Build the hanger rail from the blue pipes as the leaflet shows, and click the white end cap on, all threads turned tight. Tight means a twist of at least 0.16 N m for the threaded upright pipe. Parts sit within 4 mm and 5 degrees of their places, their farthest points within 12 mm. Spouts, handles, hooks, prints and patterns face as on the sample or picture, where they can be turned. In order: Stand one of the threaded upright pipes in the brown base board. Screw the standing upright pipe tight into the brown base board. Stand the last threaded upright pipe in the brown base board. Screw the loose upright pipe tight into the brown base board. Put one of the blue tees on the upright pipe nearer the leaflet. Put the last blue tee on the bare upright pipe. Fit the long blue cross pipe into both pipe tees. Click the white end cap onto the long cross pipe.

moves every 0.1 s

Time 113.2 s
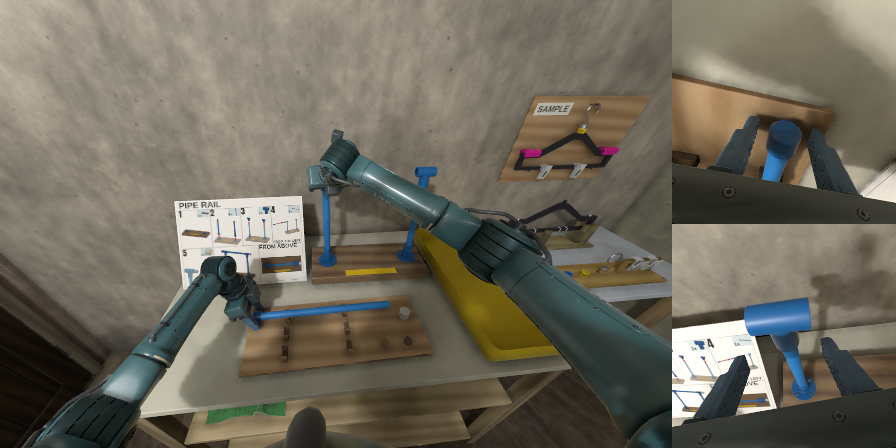C534 R496567403484562577598499521074e564556320 L445650350524597502489501599051e420600275 E494534

L500500500500500500460
L500500500500500500460
L500500500500500500467
hold
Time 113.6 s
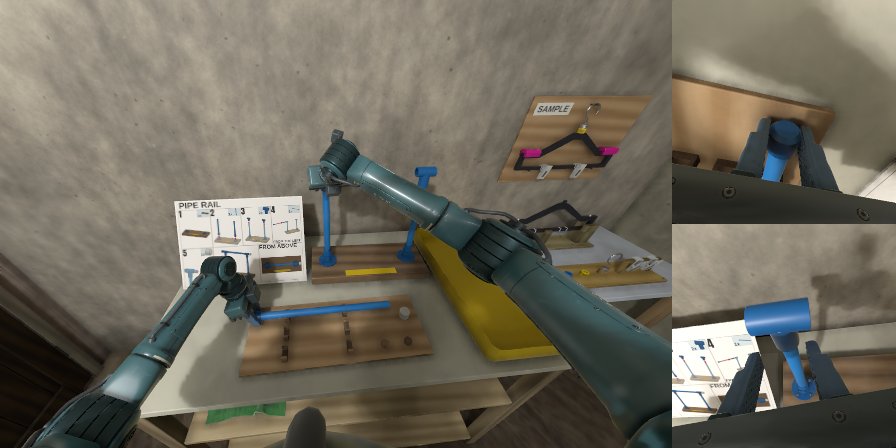C534 R496567403484562577598499521044e564556320 L445650350524597502489501599028e420600275 E494534

L500497500
L500491500
L500481501
L499470501
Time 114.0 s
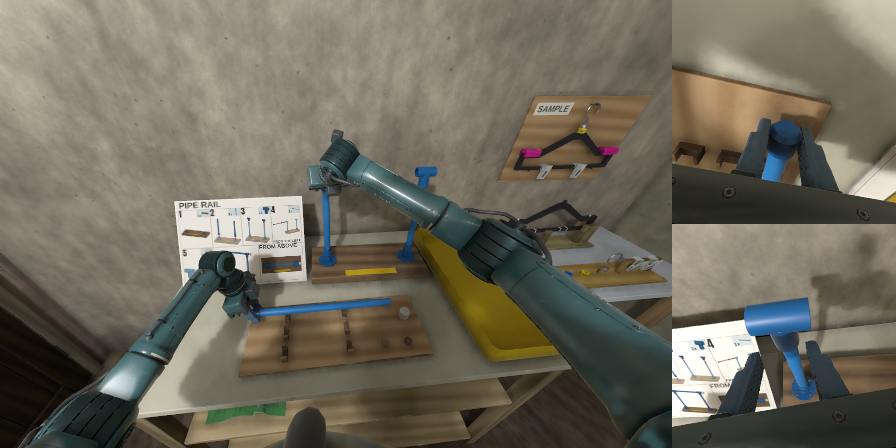C534 R496567403484562577598499521044e564556320 L445645350524597502489501599028e419599275 E494534

L495462503502500499500e496495505
L489459507504500500500
L480459514507500501500
L470460521511500501500
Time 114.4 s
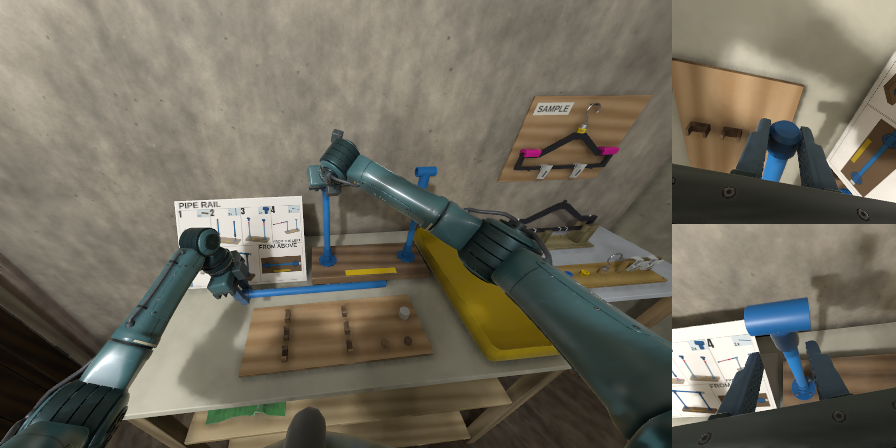C534 R496567403484562577598499521044e564556320 L439627355522597510489493599028e416596278 E494534

L462461525514500502500
L459460527516500502500
L459460528516500502500
L459461528516500502500
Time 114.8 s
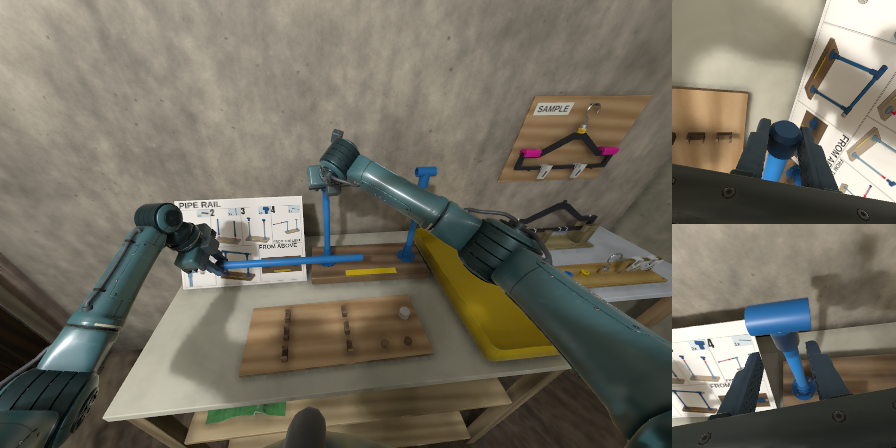C534 R496567403484562577598499521044e564556320 L421610366519593532490470595028e407589279 E494534

L459461528516499502500
L458460529517499503500
L459459529517500502500
L461458530517501501500
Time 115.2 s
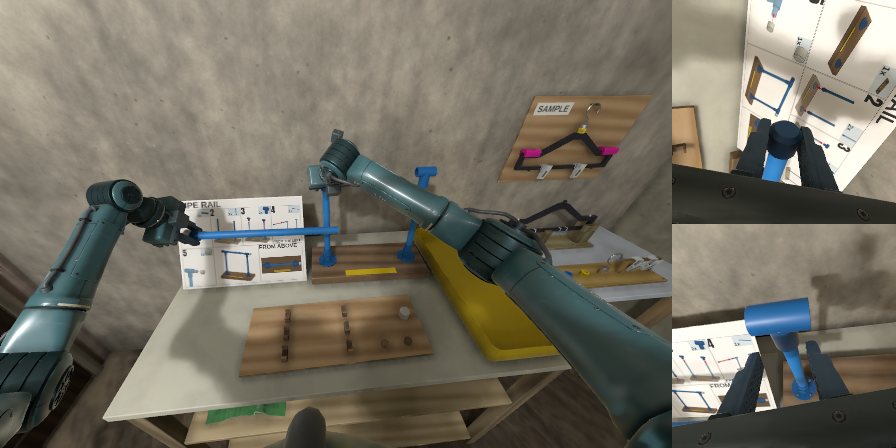C534 R496567403484562577598499521044e564556320 L405595377516585551491450586028e402581282 E494534

L463457531517501501500
L465457532517501501500
L466456533518501501500
L468456533518501500500
